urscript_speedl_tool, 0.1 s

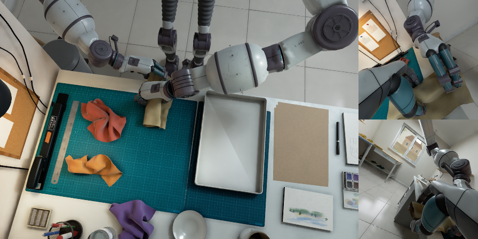R -86 1030 500, 47 88 -11, 85 -48 -21, 48, tips 22 25 153, 29 92 155, 6 94 154. L -92 1013 392, -2 100 -1, 100 2 -7, 57, tips 21 -19 153, 30 -97 154, 6 -97 154. Base. Camera 1038, 1 96 29, 100 -1 0

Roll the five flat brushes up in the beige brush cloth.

speedl(in_tool([0.003, 0.008, 0.001, -0.14, 0.00, 0.00]), a=5) # right
rq_move(157) # right
set_thumb([0.000, 0.000, 0.000]) # right
set_index([0.000, 0.000, 0.000]) # right
set_middle([0.000, 0.000, 0.000]) # right
speedl(in_tool([0.000, 0.007, -0.002, 0.00, 0.00, 0.00]), a=5) # left
rq_move(121) # left
set_thumb([0.000, 0.000, 0.000]) # left
set_index([0.000, 0.000, 0.000]) # left
set_middle([0.000, 0.000, 0.000]) # left
set_base([0.000, 0.000, 0.00])
